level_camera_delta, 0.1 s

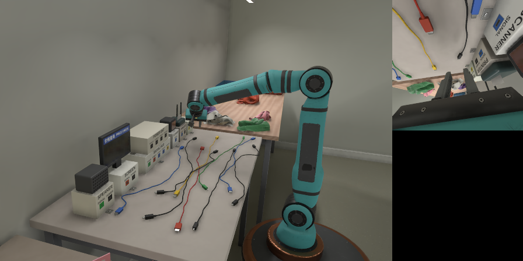R 19 481 1573, 3 75 66, -100 -2 8, 28. Camera 602, 1 31 95, 100 -4 0

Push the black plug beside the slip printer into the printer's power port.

R485526529506514497500
